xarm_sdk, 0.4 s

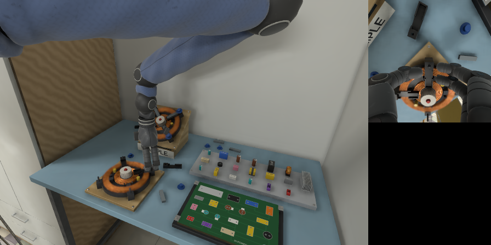R 587 -217 62, -4 -2 -100, -61 -79 4, 28, tips 0 -26 159, 15 24 160, -15 24 160. Base. Camera 87 -697 583, 76 48 -44, 54 -84 1
arm.set_servo_cartesian([587.2, -217.0, 62.1, 177.8, 1.3, -37.7])
arm.set_gripper_position(155)
arm.move_thumb(0.0, -26.2, 158.6)
arm.move_index(15.2, 23.9, 160.5)
arm.move_middle(-15.2, 24.4, 160.5)
base.move(0.0, 0.0, 0.0)

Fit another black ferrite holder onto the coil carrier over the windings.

arm.set_servo_cartesian([588.1, -217.0, 66.3, 177.9, 1.2, -37.6])
arm.set_gripper_position(156)
arm.move_thumb(0.0, -26.7, 158.8)
arm.move_index(15.2, 23.2, 160.5)
arm.move_middle(-15.2, 24.6, 160.4)
